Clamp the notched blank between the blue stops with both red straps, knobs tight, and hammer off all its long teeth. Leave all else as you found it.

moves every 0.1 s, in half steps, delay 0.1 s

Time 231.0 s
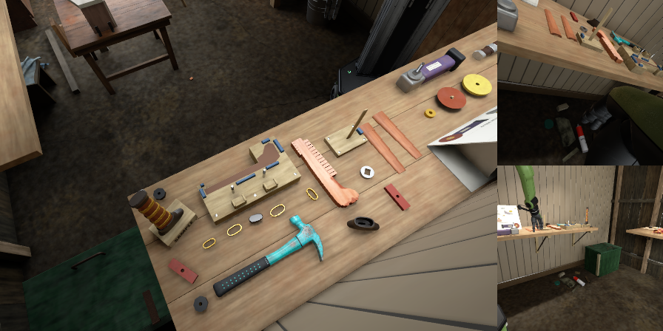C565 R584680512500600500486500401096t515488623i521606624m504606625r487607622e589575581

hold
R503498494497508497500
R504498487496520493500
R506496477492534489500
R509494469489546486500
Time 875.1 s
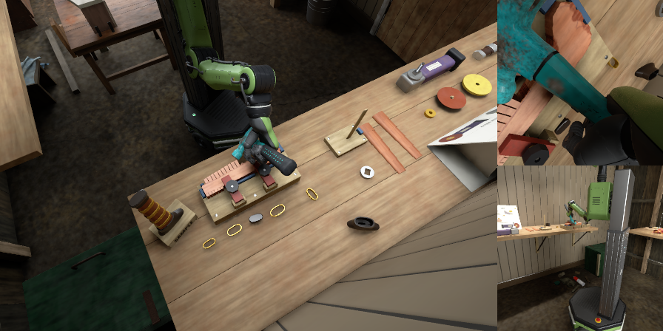C565 R499669329449542425576563484000t534565602i521542563m506540564r490537560e463662414

hold
hold
Ri500503495
hold
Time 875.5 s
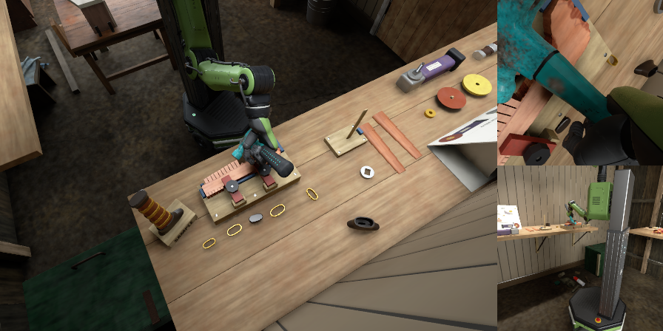C565 R498669328449543425577562483000t534565602i521542563m505540564r490537560e463662414

hold
hold
hold
Ri500503496m500509498r500506489
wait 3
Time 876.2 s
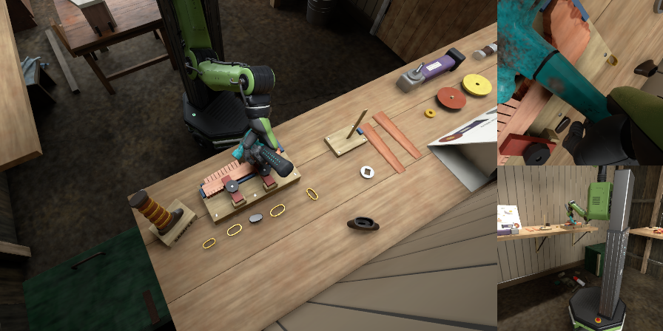C565 R498669328449543426577562483000t534565602i521542563m506540563r490537560e463662414

hold
hold
Ri499503496
Rr499506490
hold
hold
hold
hold
hold
hold
hold
hold
Rm499509499
Ri500503497
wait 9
Rr499506489
hold
hold
hold
R562460544519510479500
R626414598539526456500m500510499
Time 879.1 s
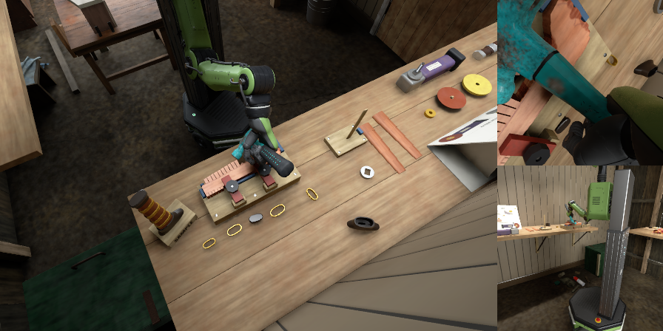C565 R499669329449544427577561483000t534565602i520542563m505540563r490537559e466660414

R662366640548532446500
R637372639544524459500r499506492
R521492525513496500500i500504496
R394628389477470541500
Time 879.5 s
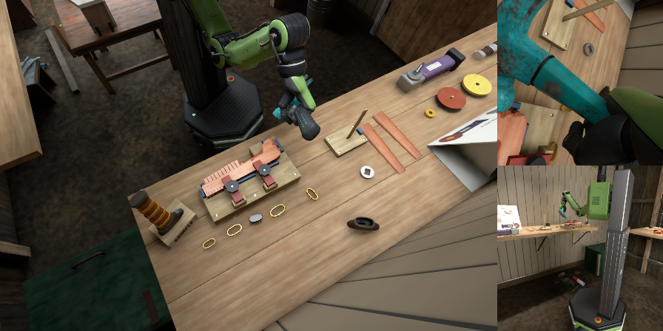C565 R525650352455575451589541481000t534565602i521541564m506539563r490537557e486648416

R304660317451462562500m499510500r499506492
R278598319437462562500
R376522413r499506493
R505492506500498500500
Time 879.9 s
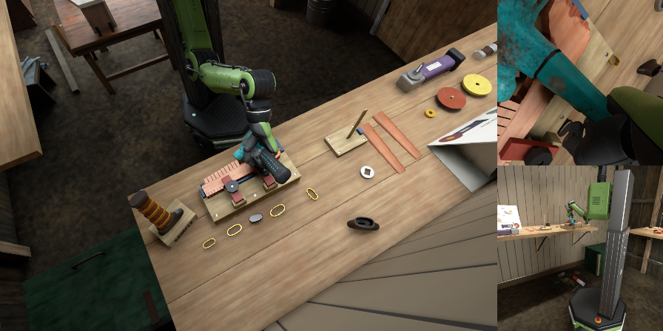C565 R498670328447546428577562483000t534565602i521542564m505540565r490537560e464661413

R493502489
hold
R497500497
hold
